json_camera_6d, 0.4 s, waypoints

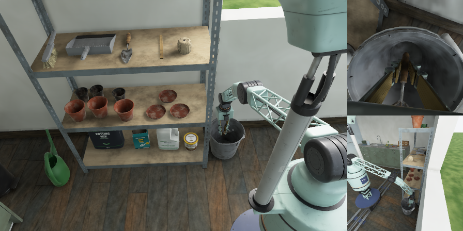R 399 130 2094, 7 76 65, 98 -16 9, 26. Camera 1841, -5 -68 -73
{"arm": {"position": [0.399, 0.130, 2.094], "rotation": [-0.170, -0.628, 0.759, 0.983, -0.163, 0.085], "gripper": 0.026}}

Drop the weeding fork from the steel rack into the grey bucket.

{"arm": {"position": [0.401, 0.156, 2.124], "rotation": [-0.170, -0.629, 0.759, 0.983, -0.163, 0.085], "gripper": 0.000}}
